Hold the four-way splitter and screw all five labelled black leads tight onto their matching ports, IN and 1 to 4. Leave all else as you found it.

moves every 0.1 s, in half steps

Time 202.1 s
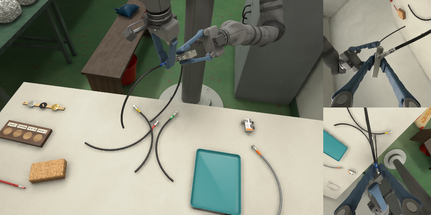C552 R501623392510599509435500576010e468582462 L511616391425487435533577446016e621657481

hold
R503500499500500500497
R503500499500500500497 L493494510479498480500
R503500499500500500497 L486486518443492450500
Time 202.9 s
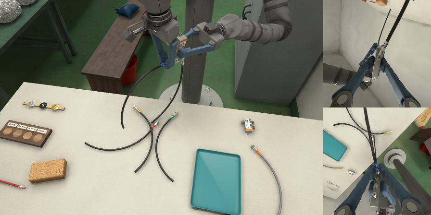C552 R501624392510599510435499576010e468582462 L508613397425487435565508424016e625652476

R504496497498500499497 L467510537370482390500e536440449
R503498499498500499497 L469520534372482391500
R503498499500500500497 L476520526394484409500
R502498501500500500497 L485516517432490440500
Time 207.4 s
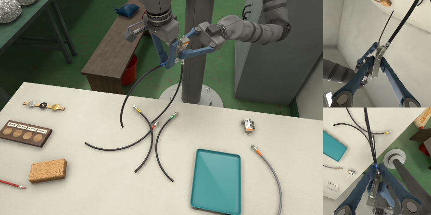C552 R501623392510599510435499576010e469582462 L508613396425487435562521424016e624653477

L466504539373482389500
L468516535373482389500
L471522530379482395500e533434445
R503496499 L480520521410488422500e527446457
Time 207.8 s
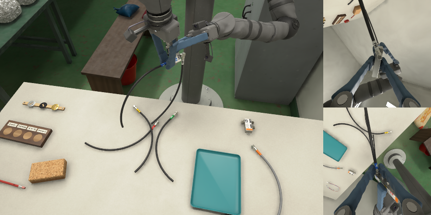C552 R501623392510599510435499576010e469582462 L503615401425486436557439446016e628646471

L488514510446494452500e517462471
L495506504e510478485
Le504490493
hold
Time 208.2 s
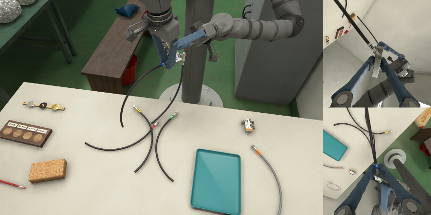C552 R501623392510599510436499576010e469582462 L503616402424487436548423458016e631641467

L500500500500500500500
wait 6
R500498500500500500510
R500498500500500500508
hold
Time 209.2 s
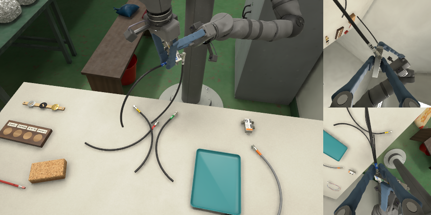C552 R501623392510599510436499576010e469582462 L503616402424487436548423458016e631642467

hold
hold
hold
hold
hold
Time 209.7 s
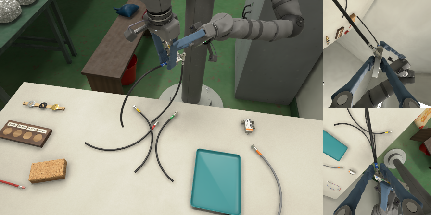C552 R502623392510599510435499576018e469582462 L503616402424487436548423458016e631641467

L502494496520504517500
L511486488557510547500
L520480479591516576500
L528480472614518597500
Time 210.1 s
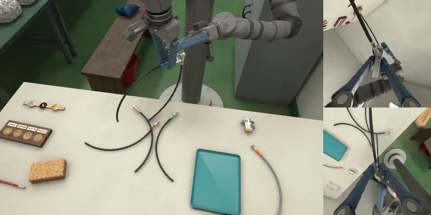C552 R501623392510599510435499576018e469582462 L504615400424488437560452437016e630644469

L531486466624518605500
L532496465626520608500e473550544
L530506464626520608500
L527516465626520608500
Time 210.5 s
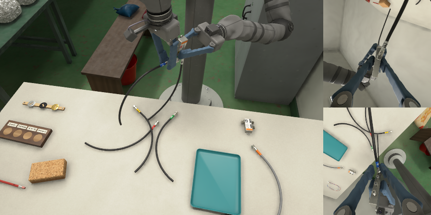C552 R501623392510599510435499576018e469582462 L509614395424488436556536426016e626651476

L522518471608516592500
L514514482572510562500
L506506492537504533500
hold
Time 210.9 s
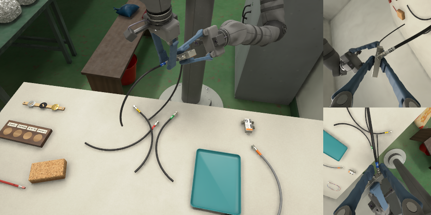C552 R501623392510599510435499576018e469582462 L511616392424488436534577445016e622656481

hold
hold
hold
hold
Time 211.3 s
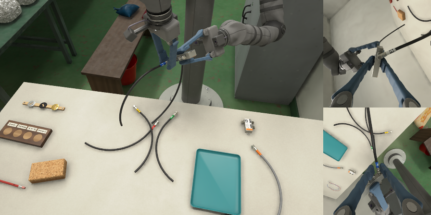C552 R501623392510599510435499576018e469582462 L511617392425488435533578446016e621656481

hold
R503500499500500500489
hold
hold
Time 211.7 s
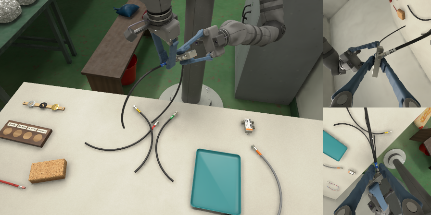C552 R501623392510599510435499576011e469582461 L512616391425487435534577446016e621657481

hold
hold
R503500499
R503500499500500500497
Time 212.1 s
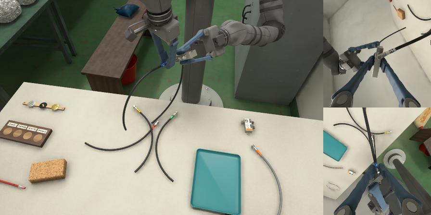C552 R501623392510599510435499576010e469582461 L512616391425487435534577446016e621657481

R503500499500500500497
R503498499500500500497 L494496508484500487500
R503498499498500499497 L486488518448494457500
R503498499499500497497 L479482527413488428500
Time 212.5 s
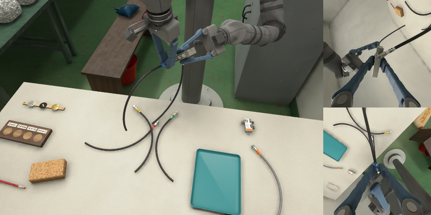C552 R501623392509599510435499576010e469582461 L511615392425487435543566438016e621656481

R503500499499500497497 L473482535389484406500
R503498499501500498497 L468488540378482396500e540450453
R504498500500500500497 L467498542374482392500e541444447
R504498500500502500497 L466508539373482389500e539440446
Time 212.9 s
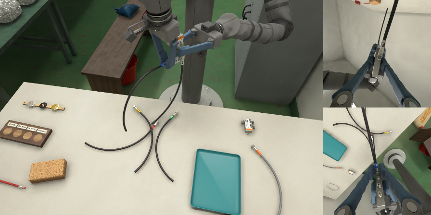C552 R501623392510599510435499576010e469582461 L507613398425486435566491426016e626651475

R503498499498502499497 L468518535371482388500e534438448
R503498499498500499497 L472522528388484404500e528442454
R503498499500500500497 L482516518422490433500e520458465
R503498499500500500497
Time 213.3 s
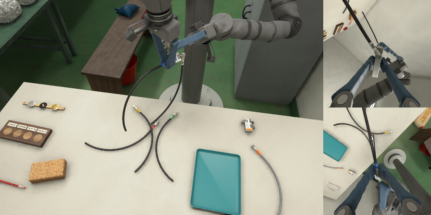C552 R501623392510599510435499576010e469582462 L503616402425487436552427455016e629644469

R503498499501500498497
R500498500501500498497 L499500502
R500500500500500500497
R500500500500500500497
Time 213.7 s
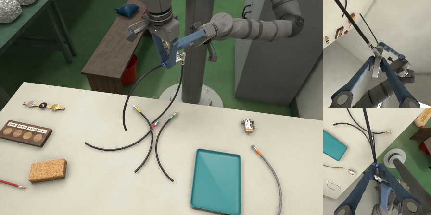C552 R502623392510599510436499576010e469581461 L503616402424487436548423458016e630642468

R500500500500500500508
hold
hold
hold
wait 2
